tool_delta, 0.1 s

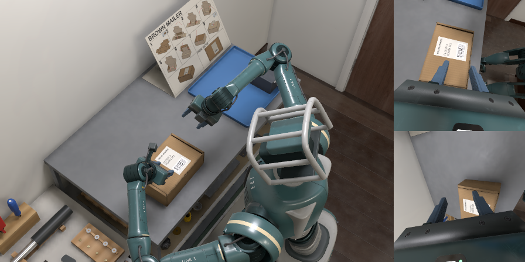R 8 1469 1141, -47 86 22, 77 52 -37, 60. L -91 1504 949, 39 74 55, 81 1 -58, 49. Base. Camera 1666, 1 80 60, 100 -2 0

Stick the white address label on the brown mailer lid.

R503499499499501499500 L479490456500497500511 B500500500
